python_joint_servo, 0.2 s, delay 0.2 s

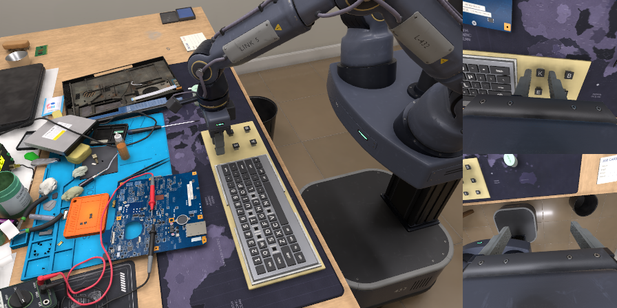R joints -5 3 -6 88 -20 88 0, 392 -318 305, 0 0 -100, 0 -100 0, 110. L joints -26 58 -5 75 -17 56 33, 537 3 35, 0 0 -100, 0 -100 0, 30. Torso joints 420. Base. Camera 634 619 596, -15 -71 -69, -97 26 -6
right.servo_j([-0.084, 0.054, -0.099, 1.543, -0.344, 1.541, -0.005])
right.gripper.move(0.110)
left.servo_j([-0.446, 1.009, -0.084, 1.309, -0.302, 0.984, 0.583])
left.gripper.move(0.030)
torso.move(0.420)
base.move(0.000, 0.000, 0.000)

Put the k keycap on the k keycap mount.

left.servo_j([-0.443, 1.018, -0.086, 1.312, -0.303, 0.970, 0.584])
base.move(0.000, 0.000, -0.001)
